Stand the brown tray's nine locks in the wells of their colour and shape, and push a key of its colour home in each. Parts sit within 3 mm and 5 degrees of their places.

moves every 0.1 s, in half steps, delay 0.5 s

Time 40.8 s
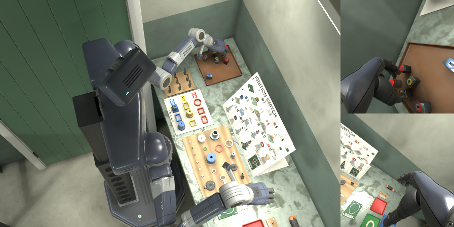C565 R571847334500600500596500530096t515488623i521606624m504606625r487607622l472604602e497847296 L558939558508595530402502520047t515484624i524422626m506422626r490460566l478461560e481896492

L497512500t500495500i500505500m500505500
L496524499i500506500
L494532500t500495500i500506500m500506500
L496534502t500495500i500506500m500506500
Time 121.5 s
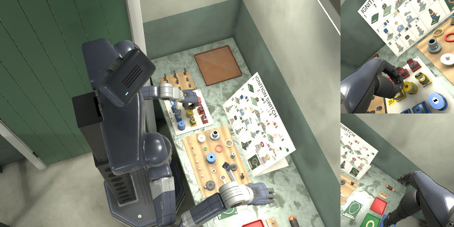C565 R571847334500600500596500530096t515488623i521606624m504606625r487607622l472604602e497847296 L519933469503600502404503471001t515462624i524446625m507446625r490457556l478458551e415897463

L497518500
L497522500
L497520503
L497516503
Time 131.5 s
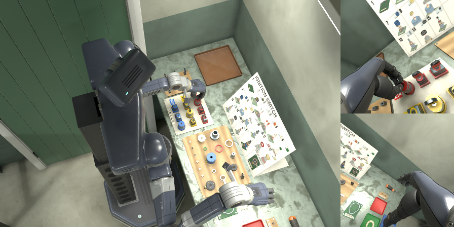C565 R571847334500600500596500530096t515488623i521606624m504606625r487607622l472604602e497847296 L530938486506600500406505468004t514464624i523445625m506445625r490457556l478458551e427903462

L462460526503500503500r500501504l500500503
L432474542505500504500t500501501r500499503l500500503
L408490558508500506500r500500502l500500503
L396506566509502505500l501500502
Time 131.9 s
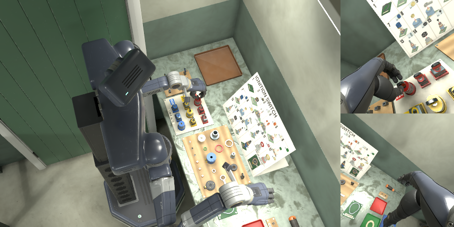C565 R571847334500600500596500530096t515488623i521606624m504606625r487607622l472604602e497847296 L530934486506600500406506468019t514470624i523437625m506437625r490458558l478459553e428903462

L395518568509502505500r500500502
L399528566509500508500r500500502l501500501
L407538560509500508500r500501501
L431546544510500506500r500501501l500501501
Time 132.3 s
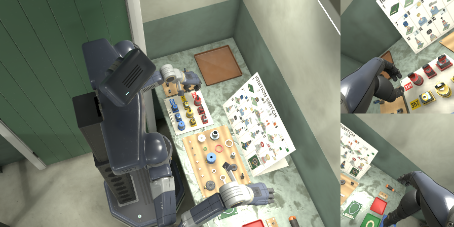C565 R571847334500600500596500530096t515488623i521606624m504606625r487607622l472604602e497847296 L516928495503600504405504468021t515471624i523435625m506435625r490458563l478460557e421900458

L455550528510500506500
L478548513506500505500
L495540503505500504500
L500522500
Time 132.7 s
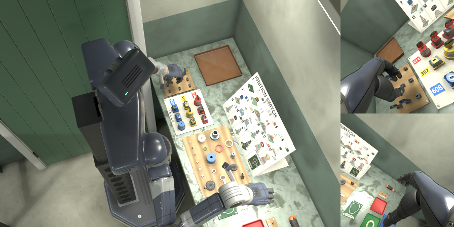C565 R571847334500600500596500530096t515488623i521606624m504606625r487607622l472604602e497847296 L497932508499600510405502469021t515472625i523435625m506435625r490459565l479460559e412894452

hold
L499502502
hold
Lt500495500i500503500m500504500
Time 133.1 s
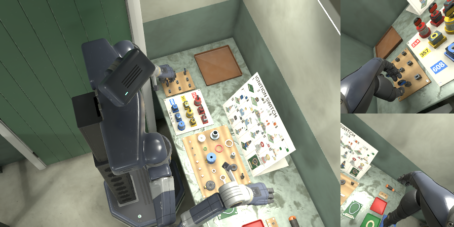C565 R571847334500600500596500530096t515488623i521606624m504606625r487607622l472604602e497847296 L488943513495599516405500469021t515472625i523435625m506435625r490460566l479461560e407889450

L500498500t500494500i500504500m500505500
Lt500494500i500504500m500505500
Lt500494500i500504500m500505500
L499502502t500494500i500504500m500505500
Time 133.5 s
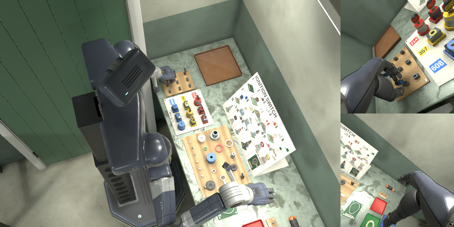C565 R571847334500600500596500530096t515488623i521606624m504606625r487607622l472604602e497847296 L489945513494598517405500469021t515472625i523435625m506435625r490460566l479461560e407890450

Lt500494500i500505500m500505500
Lt500494500i500505500m500505500
Lt500497499i500502500m500501499
Lt501493497i500501499m500502498
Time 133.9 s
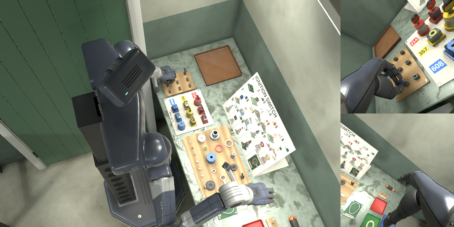C565 R571847334500600500596500530096t515488623i521606624m504606625r487607622l472604602e497847296 L489944513494598517405500469011t515466625i523439625m506440625r490460566l479461560e407890450

Lt501488495i499503498m500504497r500500497l500500498
Lt501486495i499505498m500506497l501500497
Lr500500497
Lt501488496r500500497l501499497
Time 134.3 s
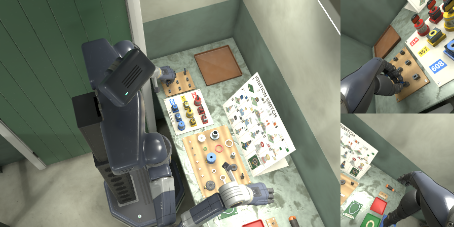C565 R571847334500600500596500530096t515488623i521606624m504606625r487607622l472604602e497847296 L489945513494598517405500469003t515462626i524443626m506445626r490460566l479461560e407890450

Lr500500497
L499498502r500500497l500500498
L499484502r500500497l500500498
L500468503
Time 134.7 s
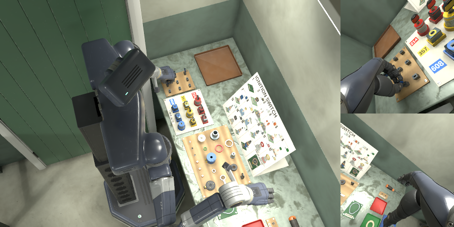C565 R571847334500600500596500530096t515488623i521606624m504606625r487607622l472604602e497847296 L489945513494598517405500469001t515460624i524443625m506444625r490460563l479461557e407890450

L515468505r500499497l500499498
L534472506
L564472499
L588470486i499506498r499499499l500499499
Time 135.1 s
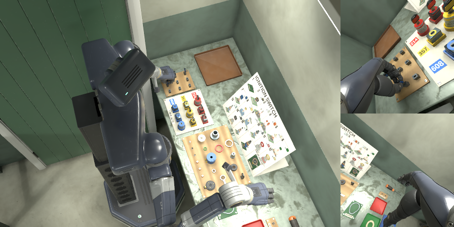C565 R571847334500600500596500530096t515488623i521606624m504606625r487607622l472604602e497847296 L489944513494598516405500469001t515460624i524443625m507444625r491460560l479460555e407890450

L595462463501500498500
L587456438
L573452418500500497500r500498499
L558454405
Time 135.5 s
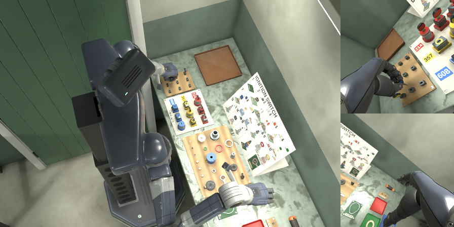C565 R571847334500600500596500530096t515488623i521606624m504606625r487607622l472604602e497847296 L494937514494598517405500469001t515460624i524443625m507444625r491459557l479459552e411892451

L540460395500500497500
L524466389
L504474385
L485484385
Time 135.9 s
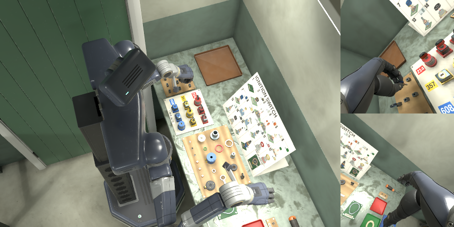C565 R571847334500600500596500530096t515488623i521606624m504606625r487607622l472604602e497847296 L517928501495598517405501469001t515460624i524443625m507444625r490458556l478458551e425901460

L459500394500498497500
L439516408
L434526436
L441530465500500500500
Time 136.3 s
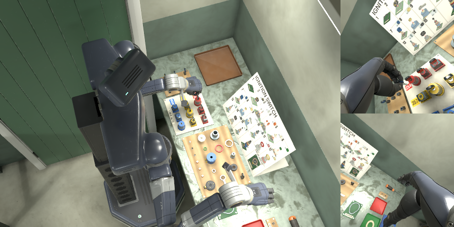C565 R571847334500600500596500530096t515488623i521606624m504606625r487607622l472604602e497847296 L523920479496598517405502469001t515460624i524443625m507444625r490457556l478458551e429903465

L463532484
L487532497
L499520502
hold
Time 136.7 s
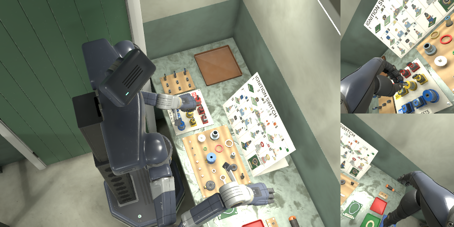C565 R571847334500600500596500530096t515488623i521606624m504606625r487607622l472604602e497847296 L514922457498598518405504468001t515460624i524443625m507444625r490457556l478458551e425902471

L499500502
hold
L497500500
L498504493501506498500
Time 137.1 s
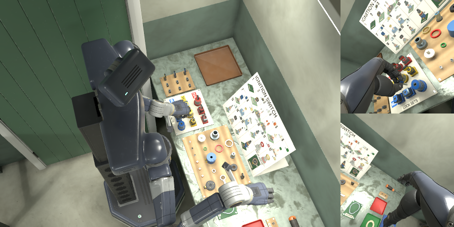C565 R571847334500600500596500530096t515488623i521606624m504606625r487607622l472604602e497847296 L507928454498598518405504468001t515460624i524443625m507444625r490457556l478458551e417898474

L499508486501512498500
L497512485501512498500
L498516487501508498500
L497518495
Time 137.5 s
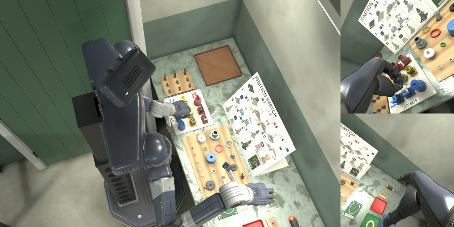C565 R571847334500600500596500530096t515488623i521606624m504606625r487607622l472604602e497847296 L507929454498598518405503468001t515460624i524443625m507444625r490457556l478458551e417898474

L498516499500502500500t502488496
L497514500
L497512500
L497506503
